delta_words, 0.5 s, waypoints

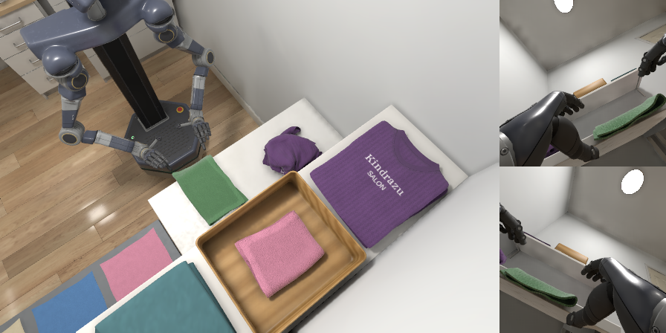R -376 1279 517, 77 9 -63, 6 -100 -7, 79, tips 15 0 125, 22 93 126, 4 94 126, -13 95 122, -27 94 107. L -223 1281 627, 36 9 -93, -5 100 8, 80, tips 15 1 125, 21 -94 126, 4 -94 126, -13 -95 122, -28 -94 107. Base. Camera 1286, 0 93 37, 100 0 0

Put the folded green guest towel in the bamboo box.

R down 14 open 1t500500500i500500500m500500500r500500500l500501500 L down 13 close 1t500499500i500500500m500500500r500501500l500499500 B500500500
